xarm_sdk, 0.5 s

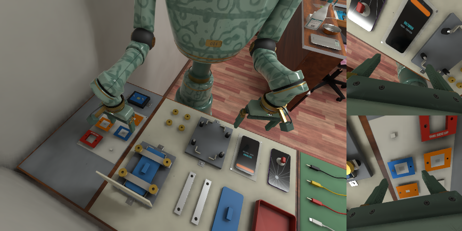R 387 -324 53, 0 0 -100, -37 -93 0, 82. L 374 174 104, 0 0 -100, 0 -100 0, 110. Base. Camera 709 -128 602, -58 0 -82, -7 100 5
right.set_servo_cartesian([386.5, -324.3, 53.1, -180.0, -0.1, -21.8])
right.set_gripper_position(637)
left.set_servo_cartesian([373.8, 173.8, 104.3, -180.0, 0.0, 0.0])
left.set_gripper_position(850)
base.move(0.0, 0.0, 0.0)

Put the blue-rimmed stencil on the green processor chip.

right.set_servo_cartesian([401.3, -326.4, 50.1, -180.0, -0.5, -22.1])
left.set_servo_cartesian([373.3, 173.9, 104.3, -180.0, 0.0, 0.0])
base.move(0.1, 0.1, 0.0)
